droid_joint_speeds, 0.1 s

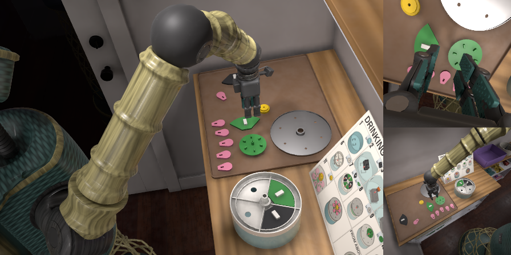R joints 141 9 20 105 -28 -44 65, 729 -112 142, 0 0 -100, -54 -84 0, 36. Torso joints 629. Base. Camera 90 -832 1142, 33 59 -74, 76 -63 -16

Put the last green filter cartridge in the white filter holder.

[-0.23, -0.22, 0.03, -0.20, 0.10, 0.10, 0.14, 0.68, 0.000, 0.000, 0.000, 0.00]
